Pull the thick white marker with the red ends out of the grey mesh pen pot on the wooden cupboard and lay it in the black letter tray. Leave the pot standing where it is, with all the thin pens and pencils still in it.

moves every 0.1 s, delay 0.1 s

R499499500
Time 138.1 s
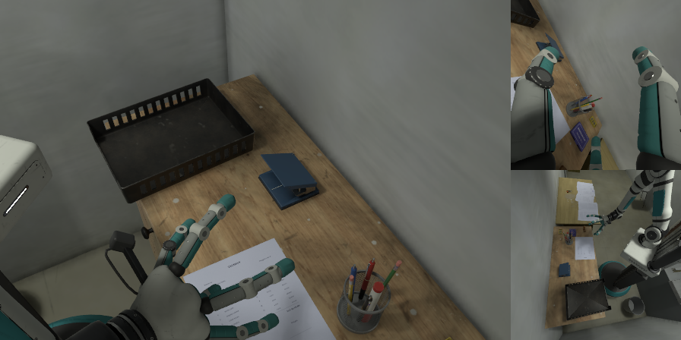C549 R491636323565527571575496434158t500410647i585472647m553573647r447573647l415472647e421523296

Ri502499499l498499499
Ri510497495l490497495
Ri519494489l481494489
R498499499i518494489l482494489
Ri516495489l484495489
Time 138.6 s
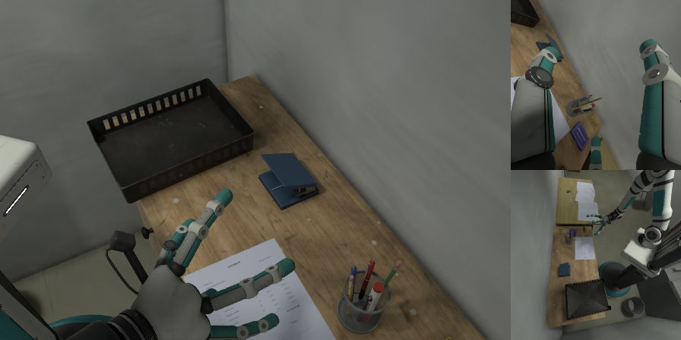C549 R491636323565527571575496434158t500410647i598468640m553573647r447573647l402468640e421523296

Ri512496491l488496491
hold
hold
R499499500
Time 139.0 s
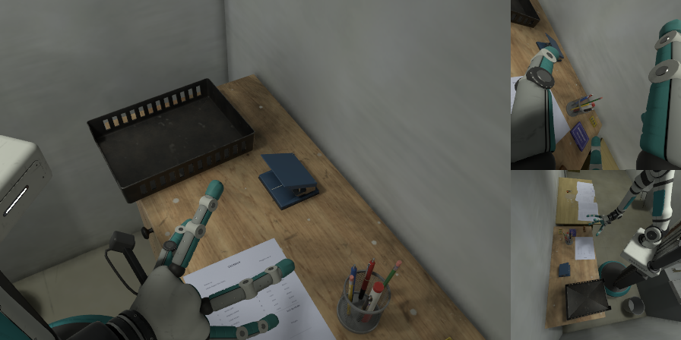C549 R491636323565527571575496434158t500410647i612463630m553573647r447573647l388463630e421523296

R503501500500498501500t500504500m498497500r502497500
R507502500500497502500t500507500m496494500r504494500
R512504499501495504500t500510500m494492500r506492500
R515505499501493505500t500510500m494492500r506492500
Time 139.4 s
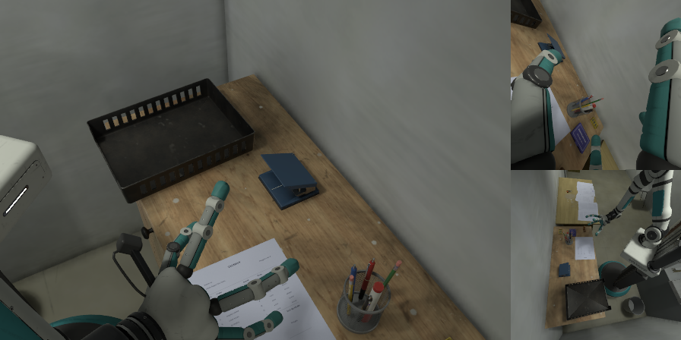C549 R493637324562528573577498436153t500416647i613463629m550568647r450568647l387463629e422524296

R518506499500492507500t500509500m494492500r506492500
R518506500499491508500t500507500m494492500r506492500
R518505500498491508500t500505500m494491500r506491500
R517505499497492508500t500505500m494491500r506491500
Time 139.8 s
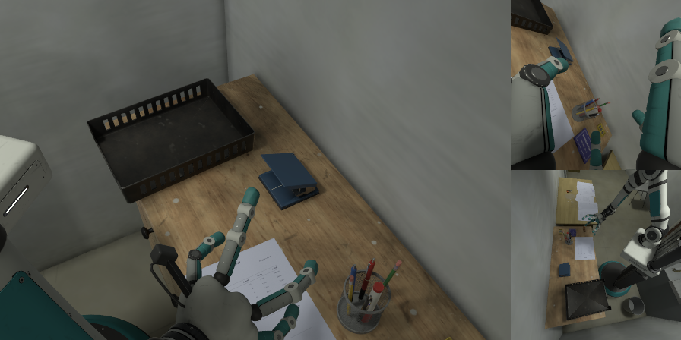C549 R501640324549534580584506446128t500427647i613463629m542558647r458558647l387463629e428528295

R516504499496493509500t500506500m494491500r506491500
R515504500495494509500t500507500m493491500r507491500
R515504500495494508500t500508500m493491500r507491500
R515504500494494508500t500508500m493491500r507491500
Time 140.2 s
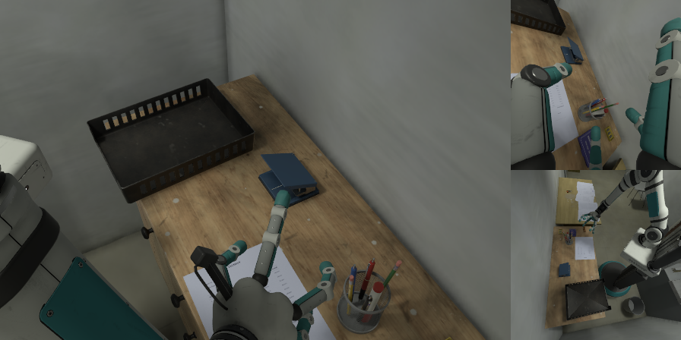C549 R508643324535545582588515455106t500434647i613463629m534547647r466547647l387463629e432531296

R515504500493495509500t500508500m493491500r507491500
R514504500493496509500t500508500m493491500r507491500
R514504500492497508500t500509500m493490500r507490500
R514503500491497508500t500510500m497495500r503495500
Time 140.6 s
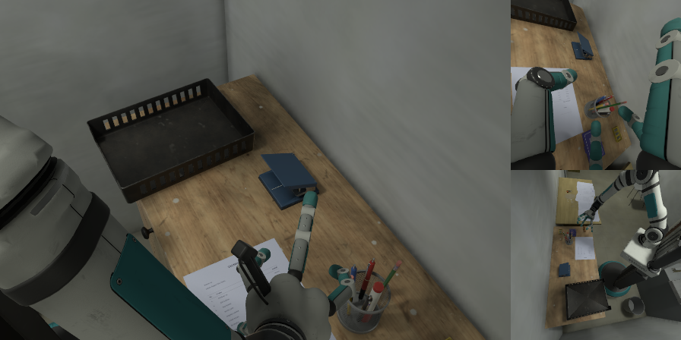C549 R515645324522556580589522459081t500445647i613463629m526537647r474537647l387463629e436534298

R514503500491497508500t500510500m497496500r503496500
R514504500491498507500t500511500
R514504500490499507500t500503499m497497499r503497499
R513503501490500507500t500512496i498501502m493490496r507490496l502501502
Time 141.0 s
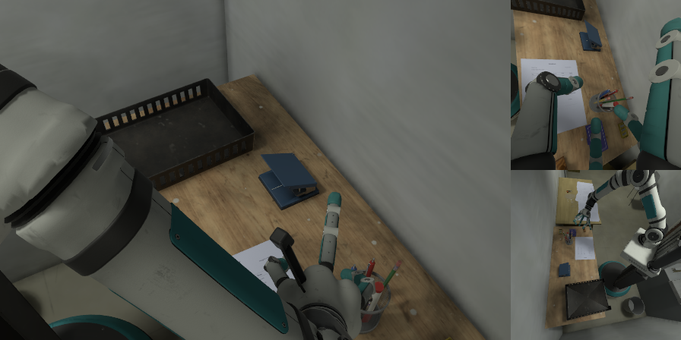C549 R521648324512569572587527459064t500458647i613463629m523531647r477531647l387463629e440536301

R513503501490500506500t500503500i500500499m500500499r500500499l500500499
R514504500489500505500t500504500i499500500m499498500r501498500l501500500
R515504500489501505500t500498502i501500499m504505502r496505502l499500499
R514504501489502505500m502503501r498503501
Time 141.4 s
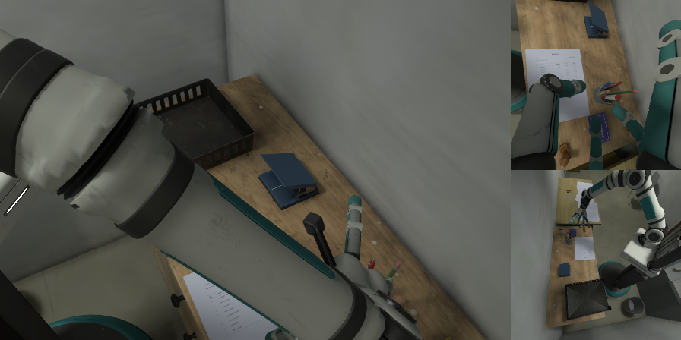C549 R527650324505580560585528455055t500463646i611464630m520528646r480528646l389464630e443539305

R515504501489503504500
R516505500489503503500
R516506500489503502500
R517505500489503502500
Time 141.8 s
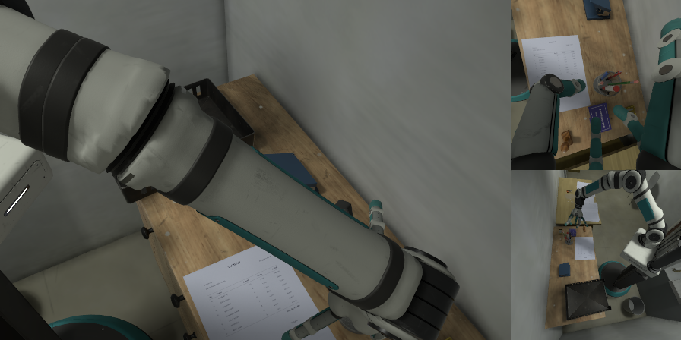C549 R534653324502589546581525447060t500461647i613464629m522531646r478531646l387464629e447542309

R516505501490504501500
R515505500491504500500
R511504500494502500500
R508502500496501500500
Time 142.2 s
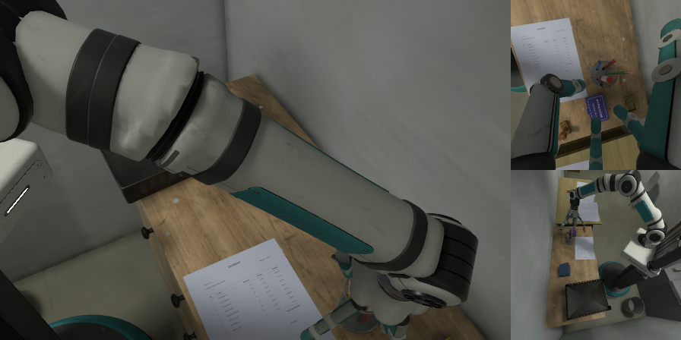C549 R542656324502594533578519440060t500461647i613464629m522531646r478531646l387464629e451547313

hold
R500499500499501499500
hold
hold
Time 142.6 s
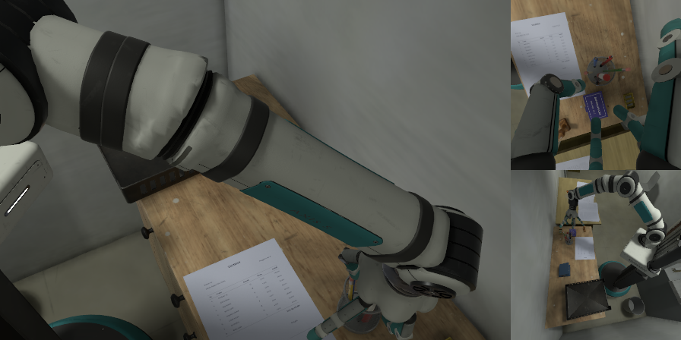C549 R543656324503595530577517439060t500461647i613464629m522531646r478531646l387464629e452548314

hold
hold
R497499499
R497498498
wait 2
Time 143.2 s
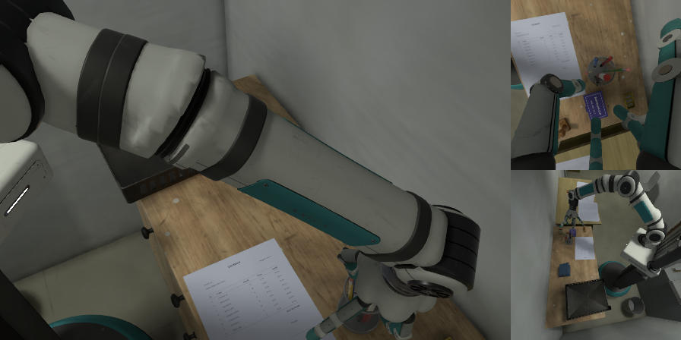C549 R543656324503595530577517439060t500461647i613464629m522531646r478531646l387464629e451548314

hold
R503500509499499498500t500504500m498497500r502497500
R509501518498499496500t500508500m496494500r504494500
R512507523498499495500t500510500m494492500r506492500
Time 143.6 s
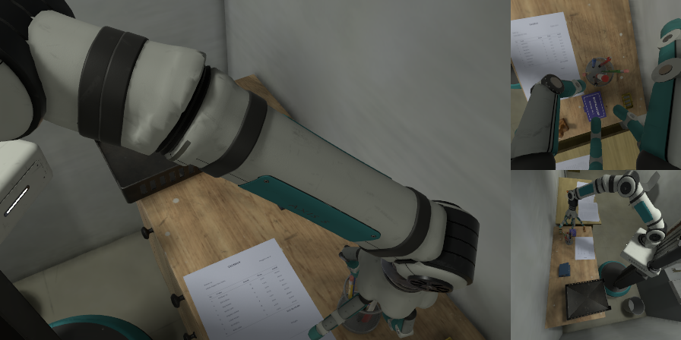C549 R544656326505595530578515439057t500464647i613464629m521530646r479530646l387464629e451548315

R512514521498500495500t500506500m494491500r506491500
R508520515499500496500t500506500m497496500r503496500
R504523508t500503500
R501523503t500508497i498500501m497496498r503496498l502500501
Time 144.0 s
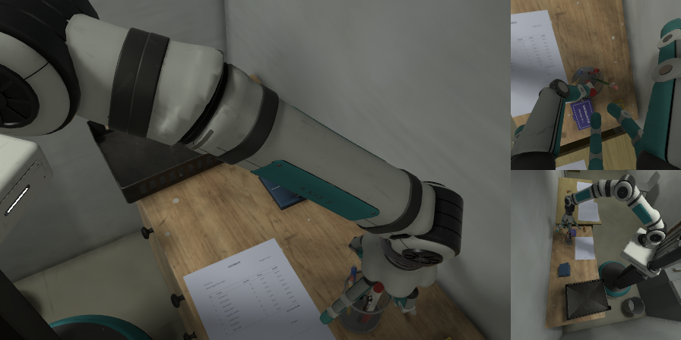C549 R549663334510596527579509439038t500473647i613464629m516522647r484522647l387464629e454551319

R499521501t500502500i500499500m499499500r501499500l500499500
R498518500t500504499i500500501m498497499r502497499l500500501
R498515499t500508497i496501503m495494497r505494497l504501503
R499507499t500498501i500501500m500500501r500500501l500501500
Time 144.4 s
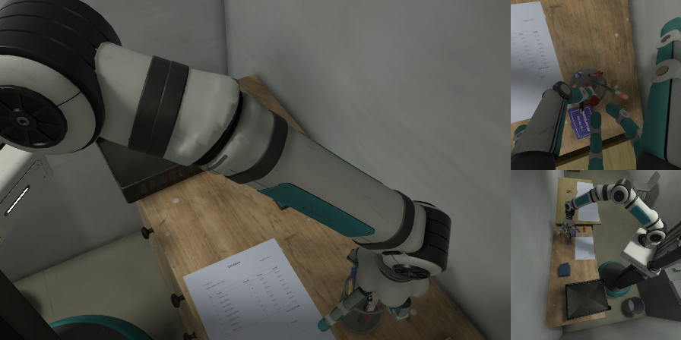C549 R550673335510596527579509439031t500478646i613463629m514519646r486519646l387463629e457557320

Ri503499497l497499497
Rt500494502i502499498l498499498
R498499499i503499497l497499497
R498500499t500502500i503499497m499498500r501498500l497499497
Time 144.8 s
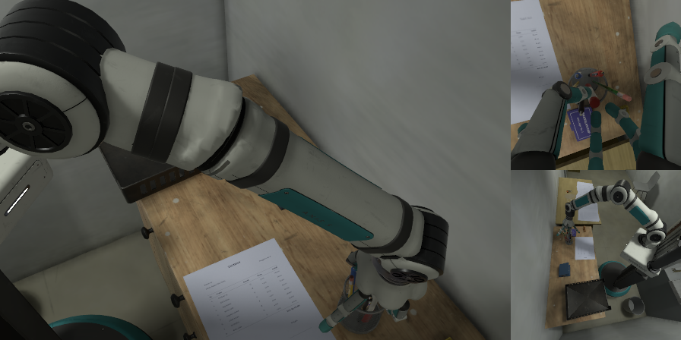C549 R550674335510596527579509439032t500476647i609464632m514519647r486519647l391464632e457558320

R499504499t500505500m497495500r503495500
R499508499
R498510499t500505500m497495500r503495500
R499509499t500505500m496495500r504495500
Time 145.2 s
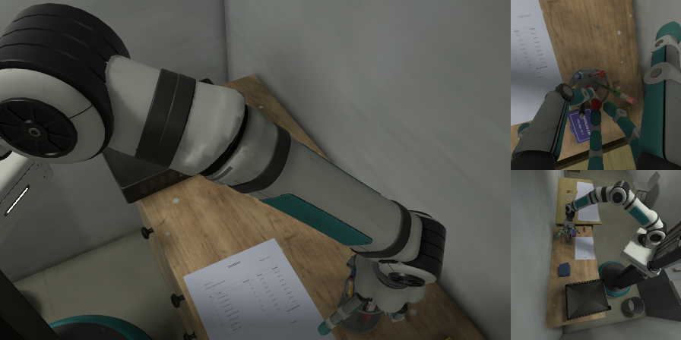C549 R550677335510596527579509439023t500480647i610464632m512516647r488516647l390464632e458559320

R498505499t500505500m496495500r504495500
Rt500505500m496495499r504495499
Rt500501500r501498499
R499499499t500506496i501500499m496495496r504495496l498500499
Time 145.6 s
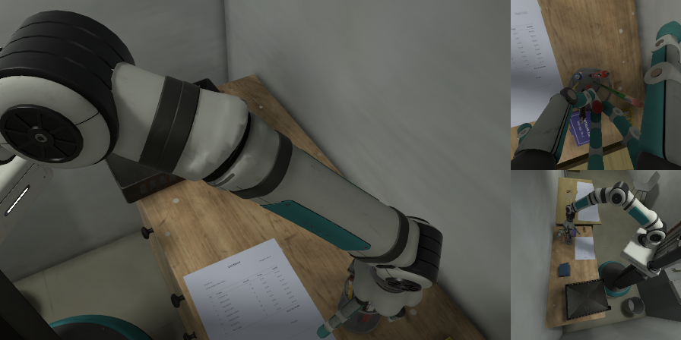C549 R549679335510596527579509439014t500484647i610464631m509512648r491512648l390464631e459561320

Rt500511493i499501501m493491494r507491494l501501501
R499498499t500516490i495502504m492489491r509489491l505502504
R499491500i494502505m492489492r509489492l506502505
R499484500t500514492i495501504r508489492l506502505
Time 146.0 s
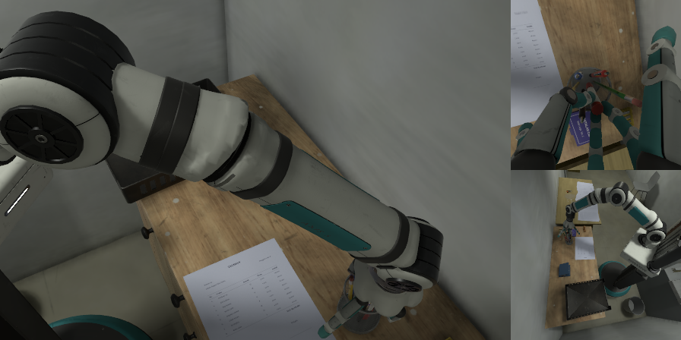C549 R550679334510596527579509439012t500485646i607465635m508511647r492511647l391465632e459561320

R498480499i497501502l506502505
R498478499l506502504
R499474499l506502504
R499470500i497501502l505501503
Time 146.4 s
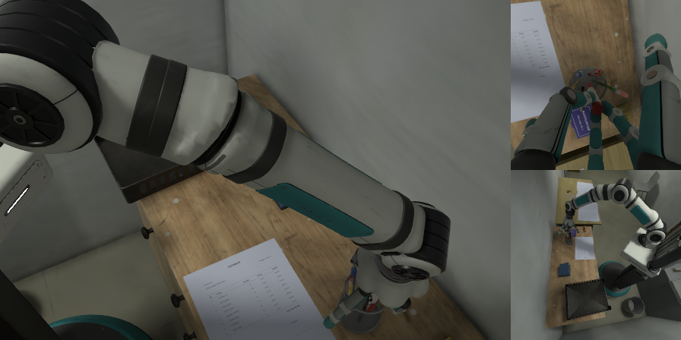C549 R549670334511596527579509439011t500485646i600468640m508510646r492510646l399468639e457556320

R499463500i496501503l506502503
R499457500
R499454499i499500501l505501503
R498454499i502499499l505501502
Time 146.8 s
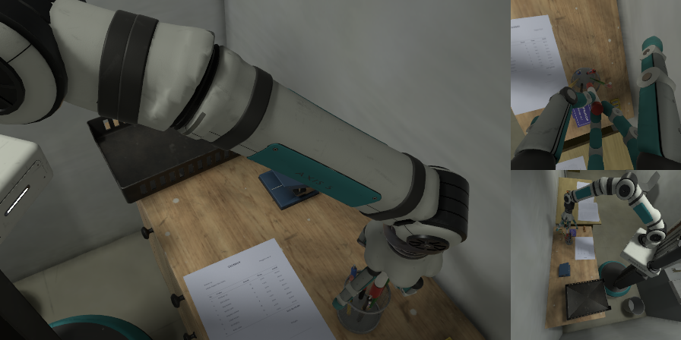C549 R550654335511596527579509439011t500485646i597468642m508510646r492510646l406470643e452549320

R498456499
R499459499
R499468499
R499479499
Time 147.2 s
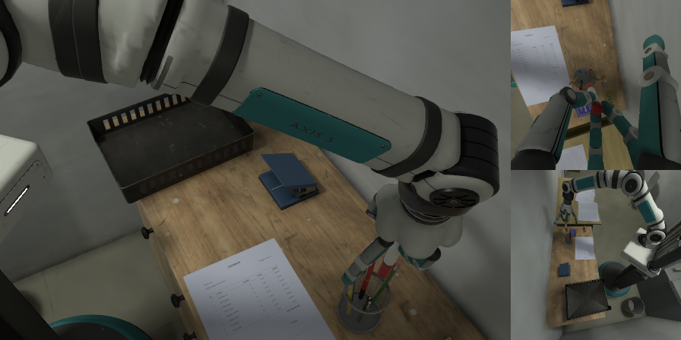C549 R550636334511596527579508439011t500485646i599468640m508510646r492510646l411471645e447541320

R499490499
hold
R498498500
hold
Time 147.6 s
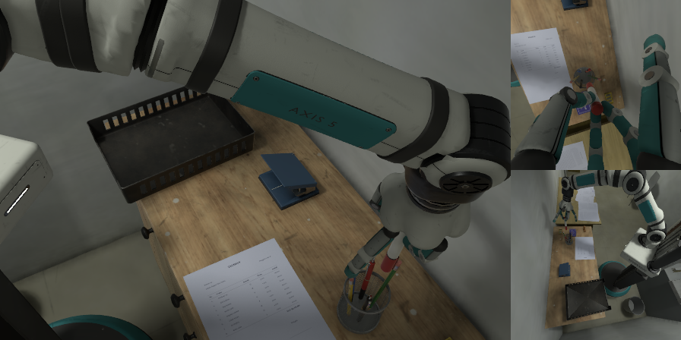C549 R550633334510596527579509439011t500485646i599467640m508510646r492510646l411471645e446540320

R497498501500499500500
R493499505498497501500
R487499511495494501500
R481498519492489501500
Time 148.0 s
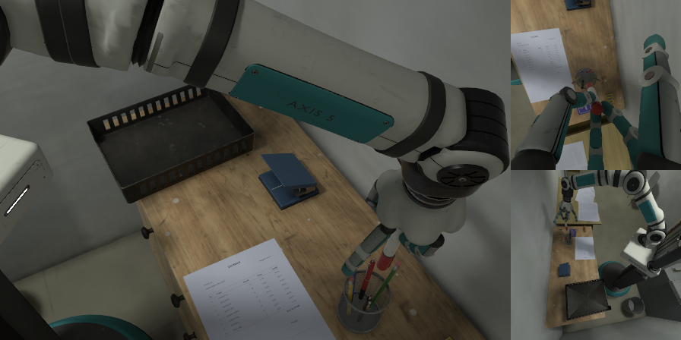C549 R548633336509596526581508442011t500485646i599467640m508510646r492510646l411471645e446539321

R476498524491486502500
R475498524490485502500
R476499523489485501500
R477498522489484501500
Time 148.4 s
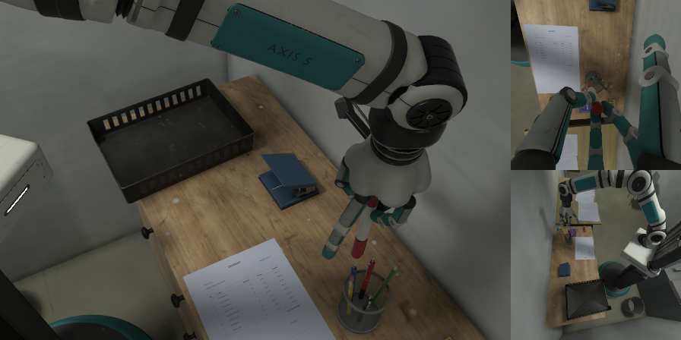C549 R538633346503599513591503459011t500485646i599467640m508510646r492510646l411471645e442535327

R478499521489484501500
R479500519489484501500
R480500519490485501500
R480500519490485501500
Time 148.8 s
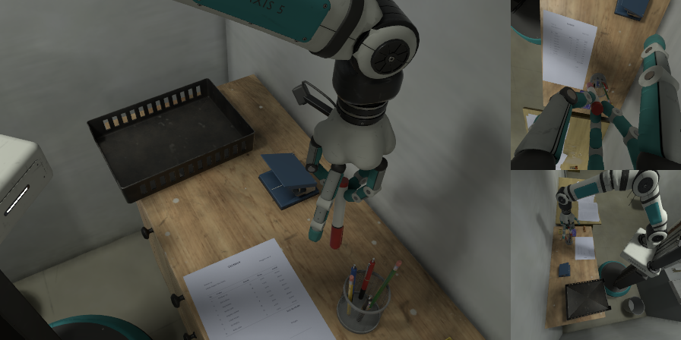C549 R529633354501600497598499481011t500485646i599467640m508510646r492510646l411471645e437531335

R480500518489484501500
R481500518489484501500
R482500517490484500500
R482501516490485500500
